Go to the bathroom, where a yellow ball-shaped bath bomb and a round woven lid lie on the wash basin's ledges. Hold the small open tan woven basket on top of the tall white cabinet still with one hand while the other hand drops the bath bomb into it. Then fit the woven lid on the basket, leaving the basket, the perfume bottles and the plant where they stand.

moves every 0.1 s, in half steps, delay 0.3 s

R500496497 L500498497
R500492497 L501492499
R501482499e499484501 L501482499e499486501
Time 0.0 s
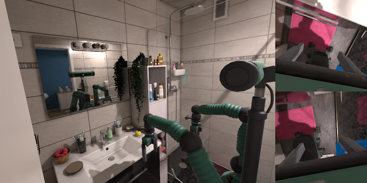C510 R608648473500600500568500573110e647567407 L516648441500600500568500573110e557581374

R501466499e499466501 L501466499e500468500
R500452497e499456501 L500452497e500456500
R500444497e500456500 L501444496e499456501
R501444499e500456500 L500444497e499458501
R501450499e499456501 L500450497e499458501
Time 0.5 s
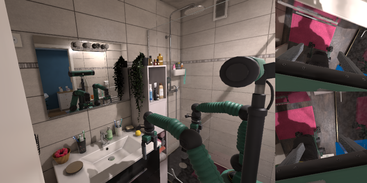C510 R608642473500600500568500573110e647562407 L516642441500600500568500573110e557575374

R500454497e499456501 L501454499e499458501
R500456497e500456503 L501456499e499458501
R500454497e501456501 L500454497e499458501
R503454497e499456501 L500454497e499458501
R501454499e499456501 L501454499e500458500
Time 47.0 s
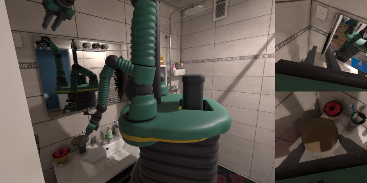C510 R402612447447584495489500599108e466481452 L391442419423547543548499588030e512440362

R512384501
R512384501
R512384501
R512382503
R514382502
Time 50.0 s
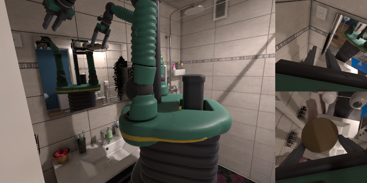C510 R429450494451585519537501593108e522440464 L391442419423547543548499588030e511440362

hold
R505496498
hold
hold
R504496498
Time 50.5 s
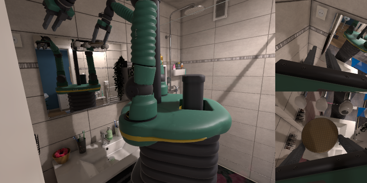C510 R430447496451585520538500592108e519441465 L391442419423547543548499588030e512440362

hold
R505498498
hold
hold
R504496498
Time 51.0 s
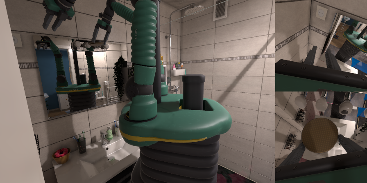C510 R430447496451585520538500592108e519441465 L391442419423547543548499588030e511440362

B498498499
B492489498
B485476496
B478465493
R529496526497500503500 B472457491
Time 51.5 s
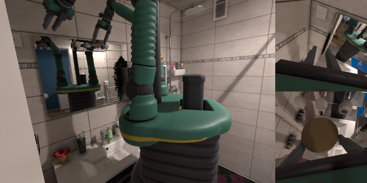C510 R431447496452585521539499592108e522441466 L392442419423547543548499588030e513440364

B469452491
B468450491
B470454491
B474461492
B480471494
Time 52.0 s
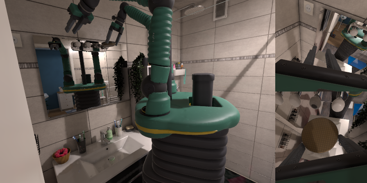C510 R459447519452585522542501591108e546441484 L417441443424546545551500586030e534440382

B488482496
B496493496
B501494489
B505487476
R496498500 L496500500 B507477461
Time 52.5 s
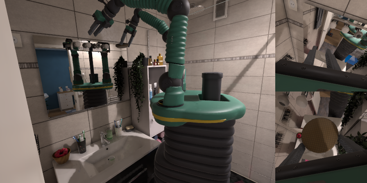C510 R475447533452585522543501590108e560441493 L432441458425546547553500585030e546440392

B508468448
B510462438
B511459432
B510459429
B510461431
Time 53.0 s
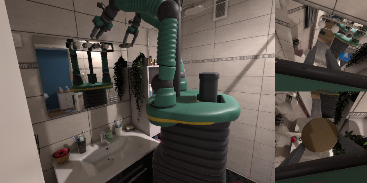C510 R488447554457585531557499582108e571441508 L433442487434546559566498575030e541440410

B510465437
B508470446
B506477458
B504485472
B502493487
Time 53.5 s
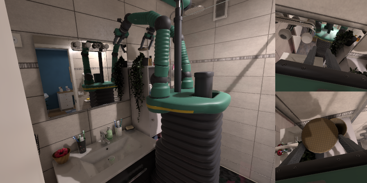C510 R529448598465585539576501566108e593441526 L459442546449547572582500557030e540440438

R487496488501502498500
hold
hold
hold
hold
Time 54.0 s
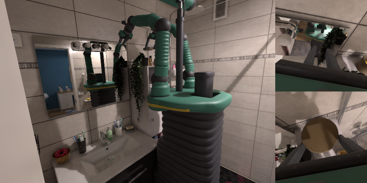C510 R535447601468585542579500561108e597441529 L463442553454547575585499553030e540440444

hold
R500514520
R490528537
R484536538
R483536530
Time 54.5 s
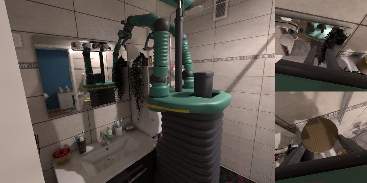C510 R535448602468585542579500561108e597441530 L463442553454547575585499553030e540440445

R486534519
R489530512
R490530510
R493528510
R495518506
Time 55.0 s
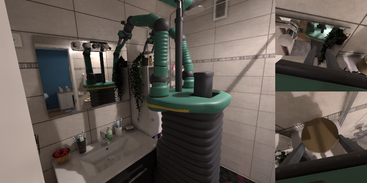C510 R530458610468585542579500561108e596441531 L463442553454547575585499553030e540440444

hold
hold
hold
hold
R501504498502500501500
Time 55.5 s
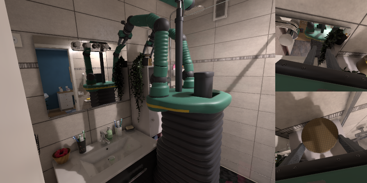C510 R529463612468585542579500561108e596441531 L463442553454547575585499553030e540440444

R499512502503500502500
R496516502505500504500
R496516502505500504500
R499514502
R499512502503500502500
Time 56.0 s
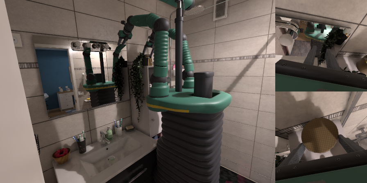C510 R528465613467584543579500561108e598441529 L463442553454547575585499553030e540440444

R500510500
R501510498
R502508497
R502506497
R502504497
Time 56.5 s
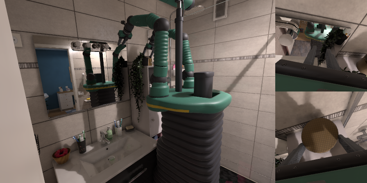C510 R527469613465582545579500561108e600440528 L463442553454547575585499553030e540440444

R502504497
R502506497
R502506497
hold
hold
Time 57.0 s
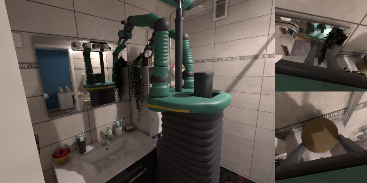C510 R527472613465582545579500561108e600440527 L463442553454547575585499553030e540440444

R501502498498502499505
hold
hold
hold
hold
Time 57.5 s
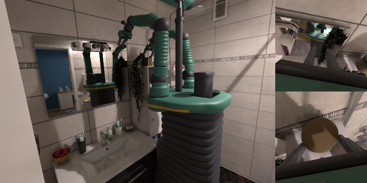C510 R527472613465582546580500561108e600440527 L463442553454547575585499553030e540440445

R501502498498500499507
hold
R501502498498500499510
R502502497
R504494495
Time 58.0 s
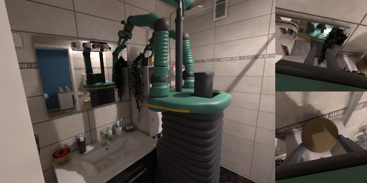C510 R527472613465582546580500560108e600440527 L463442553454547575585499553030e540440445

R506490492
R510484487
R512478484
R515470483
R516460482
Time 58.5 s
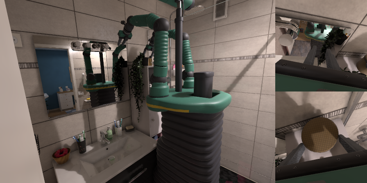C510 R528471612466582545580500561110e601440526 L463442553454547575585499553030e540440444

R517452477
R518446476
R520442473
R523440469502500501500
R526440465503500502500
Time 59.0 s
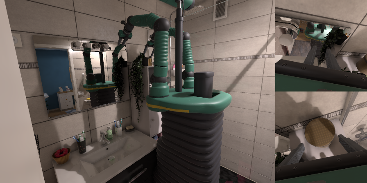C510 R531461608466582545580500560110e602440525 L463442553454547575585499553030e540440444

R529440461503500502500
R524452468503500502500
R513474482
hold
hold
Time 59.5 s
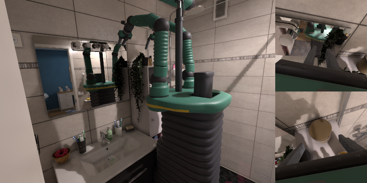C510 R538447600464580547580500560110e604439523 L463442552454547575585499553030e540440444

hold
hold
hold
hold
hold
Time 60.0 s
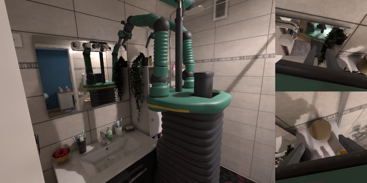C510 R538446600464580547580500560110e604439523 L463442553454547575585499553030e540440445

hold
hold
hold
hold
hold
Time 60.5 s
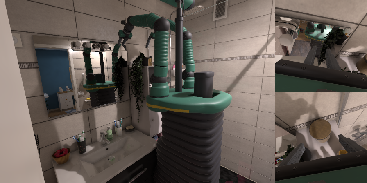C510 R538446599464580547580500560110e604439523 L463442553454547575585499553030e540440445

hold
hold
hold
hold
hold
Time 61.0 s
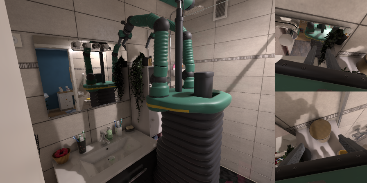C510 R538446600464580547580500560110e604439523 L463442553454547575585499553030e540440445

hold
hold
hold
hold
hold
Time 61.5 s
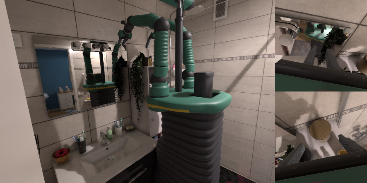C510 R538446600464580547580500560110e604439523 L463442553454547575585499553030e540440445

done
